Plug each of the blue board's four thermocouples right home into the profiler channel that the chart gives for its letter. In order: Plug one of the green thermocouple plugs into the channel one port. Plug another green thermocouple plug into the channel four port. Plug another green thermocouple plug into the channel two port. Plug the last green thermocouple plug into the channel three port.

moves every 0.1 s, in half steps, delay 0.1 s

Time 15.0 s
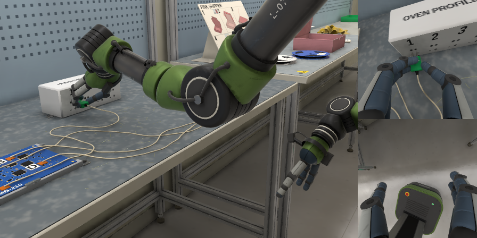C519 R568628459461592502564526572126t500425646i512574647m488574647e651561403 L429571487440566544573524563011t500515645i512494643m488481647e511541392

L490498506
L491496508
L490496511
L489498512t500486494i500502499m500520492
L487498513t500483492i500505498m500522491
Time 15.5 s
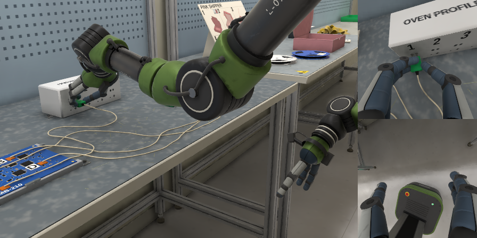C519 R568628459461592502564526572126t500425646i512574647m488574647e651561403 L426571489440566544573524564011t500515645i512495642m488481647e509539394

L487500513t500480491i500507497m500524490
L486498516t500478489i500507497m500527489
L485498517t500476488i500507497m500530487
L482498516t500475487i500506497m500531486
R498500501 L485498514t500477488i500504498m500532485
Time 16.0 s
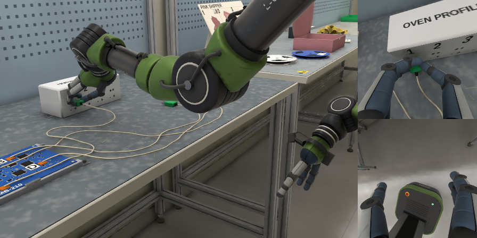C519 R568628459460592502564526572126t500425646i512574647m488574647e651561403 L424571491440567544573524564005t500513643i512502639m488480647e507536396

L488496510t500475486m500530488
hold
hold
L493496504t500487494i500501499m500516495
L500496500t500501500i500501500m500501500
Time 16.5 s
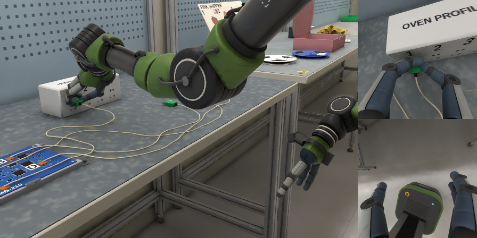C519 R568628459460592502564526572126t500425646i512574647m488574647e651561403 L424571492440567543573524564003t500511642i512504639m488478647e506535397

L504496495t500502500i500498500m500499500
L507494493t500503501i500497501m500499500
L509490492t500502500i500497500
L507486493
L506480491i500499500
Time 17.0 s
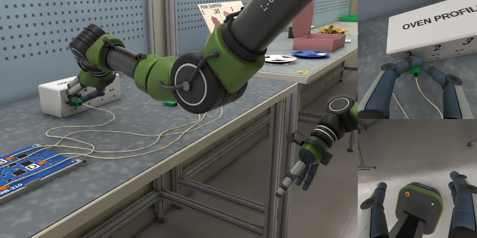C519 R568628460461592502564526572126t500425646i512574647m488574647e651561403 L424571491440566544573524564009t500515643i512501639m488475647e507537395

L506478491
L515472490t500502501i500488504m500502500
L528466489t500504502i500484506m500504500
L553466490i500484506
L579472494t500504502i500489504m500503500
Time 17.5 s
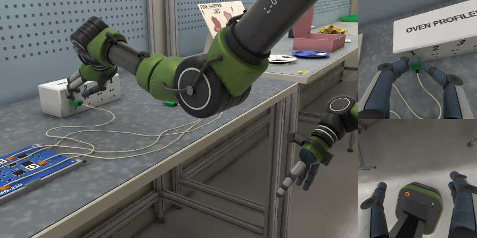C519 R568628459461592502564526572126t500425646i512574647m488574647e651561403 L426566490440566544573524564013t500516643i512496641m488476647e509538394

L604482502500498500500
L617490513i500496501
L624498520502496499500
L625502524502496499500
L624504527502494499500
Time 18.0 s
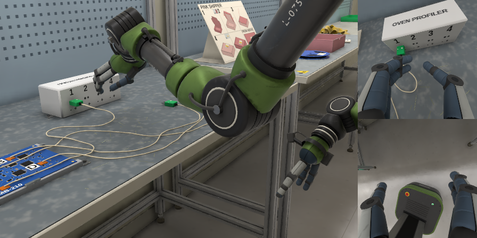C519 R568628459461592502564526572126t500425646i512574647m488574647e651561403 L447562490439566544573524564023t500520645i512481646m488480647e521546391

L622506531502494499500
L621508534502494499500
L621510537502496499500
L621512537501496497500
L618514536502496499500
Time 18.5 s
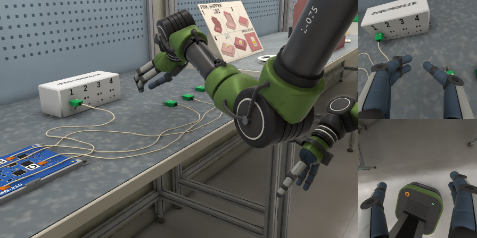C519 R568628460461592502564526572126t500425646i512574647m488574647e651561403 L474564497438566542570523568023t500521645i512481646m488480647e534551389

L603514531
L583514525500498500500
L557512518
L536510512
L520510506
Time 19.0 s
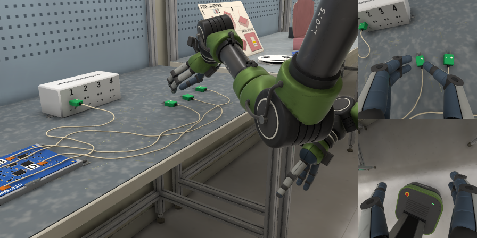C519 R568628460460592502564526572126t500425646i512574647m488574647e651561403 L495567504437567540568522569023t500521645i512481646m488480647e541552390

L511508502
hold
L502500499
hold
hold
L493504500t500506500i500494500m500495499
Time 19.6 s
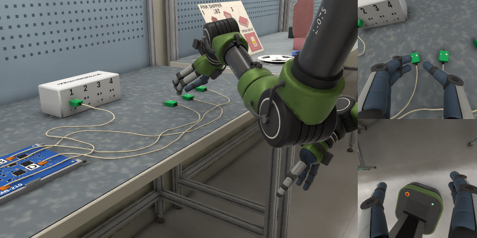C519 R568628460460592502564526572126t500425646i512574647m488574647e651561403 L498569505437567540569522569023t500521645i512481646m488480647e542552390

L485512503502498499500
L475522506m500496500
L472528508
L473532510500498500500
L475534509500498500500
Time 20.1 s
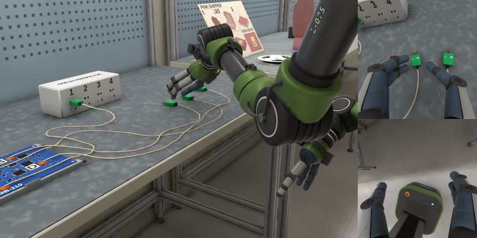C519 R568628460460592502564526572126t500425646i512574647m488574647e651561403 L493573507437567540568521570034t500526645i512475646m488475647e541551391

L483528506
L488520503
L494512502
hold
L500502500
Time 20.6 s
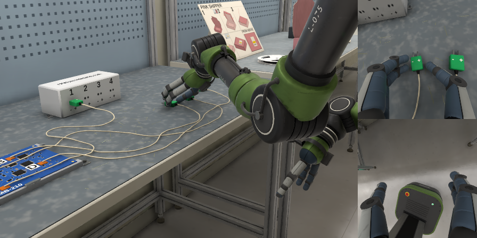C519 R568628460460592502564526572126t500425646i512574647m488574647e651561403 L490578508437567540567521571034t500526645i512475646m488475647e540551392

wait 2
Lt500497501i500503501m500504500
Lt500491501i500510501m500505500
Lt500496500m500505500
Lt500494500i500506500m500505500
Lt500496500i500503500m500505500
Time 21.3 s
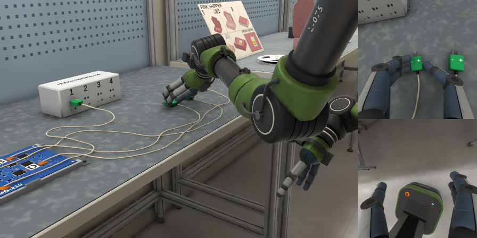C519 R568628460460592502564526572126t500425646i512574647m488574647e651561403 L490578508437567540567521571023t500520646i512482647m488479647e539551392

Lt500494498i500505498m500504499
Lt500489496i500508497m500507497
Lt500493497i500505498m500506498
Li500503499
Lt500497499m500508497
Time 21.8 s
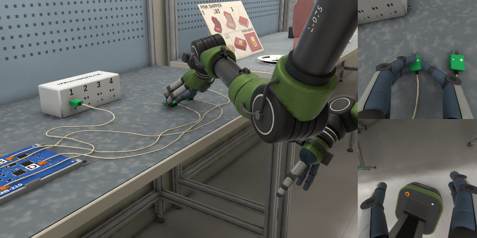C519 R568628460460592502564526572126t500425646i512574647m488574647e651561403 L490579508437567540567521571015t500516645i512489645m488480647e540551392

hold
hold
Lm500507498
hold
L502496499
L499490498
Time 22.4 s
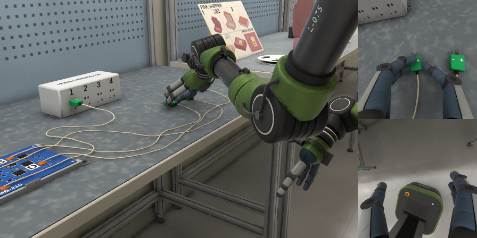C519 R568628460460592502564526572126t500425646i512574647m488574647e651561403 L490579508437567540567521571014t500516645i512490645m488480647e540551392

L496480498
L485464498
L467452500500502500500
L436446501500506500500
L408450502500508500500
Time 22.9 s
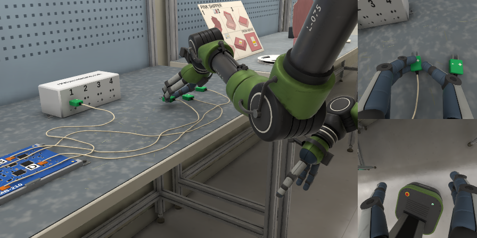C519 R568628460460592502564526572126t500425646i512574647m488574647e651561403 L488574508437567540568521570014t500516645i512490645m488480647e538550393

L386464507500510500500
L379480511500510500500
L387494516500510500500
L403504519
L429508519500504500500t500495499i500501500m500509498
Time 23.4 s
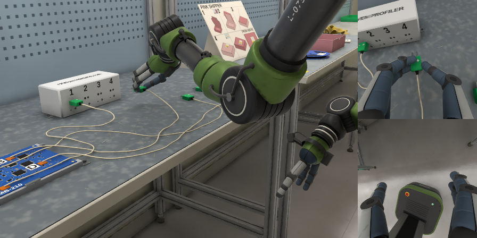C519 R568628460461592502564526572126t500425646i512574647m488574647e651561403 L465567511440567544572522566014t500516645i512490645m488480647e526543400

L453510516t500493498i500502499m500510497
L473508510t500492497i500503499
L485506507t500497499i500499501m500507498
L493502504i500497501
L497500502t500498500
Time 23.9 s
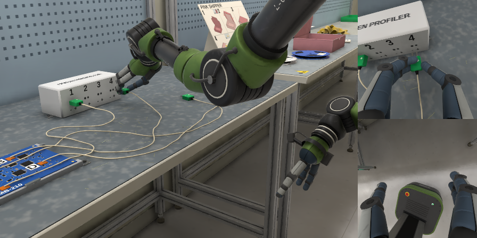C519 R568628460461592502564526572126t500425646i512574647m488574647e651561403 L454570514441567545574522564013t500516645i512492644m488480647e519537405

L498500501
Lm500506498
hold
Lt500497499
hold
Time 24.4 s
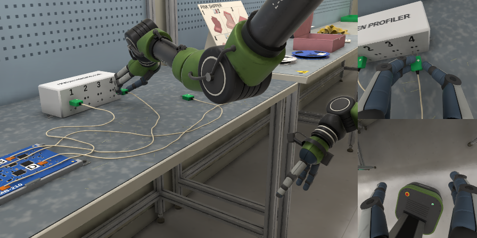C519 R568628460461592502564526572126t500425646i512574647m488574647e651561403 L453570515441567545574522564016t500517646i512489645m488481647e519536405

Lt500496498
L498500504499502503500t500491497i500504499m500509497
L493502507499502506500t500486494i500508497m500513495
L492502510m500514495
L491500508t500488495m500515495
